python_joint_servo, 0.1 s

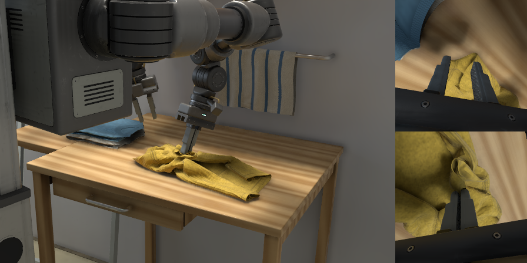R joints 89 3 -113 78 -68 26 86, 468 -43 61, -37 7 -93, -91 18 37, 2. L joints 101 29 -125 104 -45 -3 21, 547 176 97, 17 -22 -96, 58 -76 27, 31. Torso joints 712. Base. Camera -528 -834 524, 76 57 -31, 61 -79 3
right.servo_j([1.559, 0.056, -1.980, 1.357, -1.189, 0.454, 1.505])
right.gripper.move(0.002)
left.servo_j([1.769, 0.504, -2.174, 1.821, -0.779, -0.048, 0.358])
left.gripper.move(0.031)
torso.move(0.712)
base.move(0.000, 0.000, 0.000)

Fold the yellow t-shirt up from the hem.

right.servo_j([1.531, 0.046, -1.996, 1.279, -1.186, 0.497, 1.475])
right.gripper.move(0.001)
